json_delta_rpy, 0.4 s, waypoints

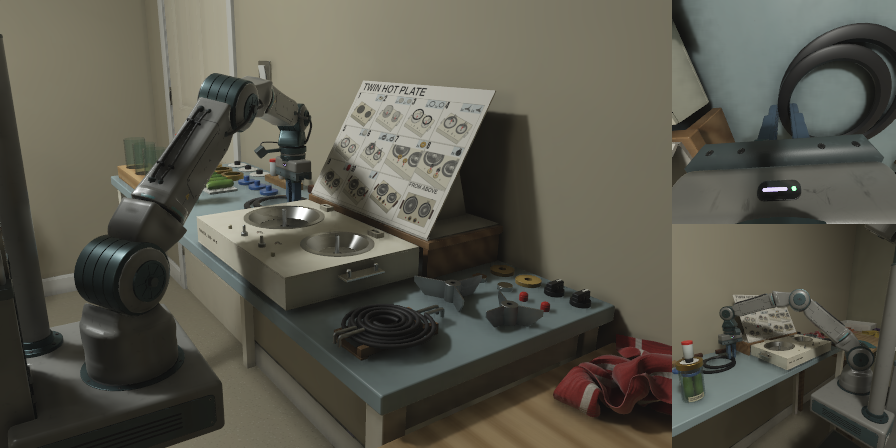R 559 390 26, -1 -1 -100, -3 100 -1, 16. Base. Camera -83 -899 412, 49 82 -29, 86 -51 0

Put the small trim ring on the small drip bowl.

{"arm": {"position": {"x": -10.9, "y": -0.7, "z": 27.1}, "rotation": {"roll": 0.1, "pitch": -0.2, "yaw": 0.3}, "grip": 0.00}}
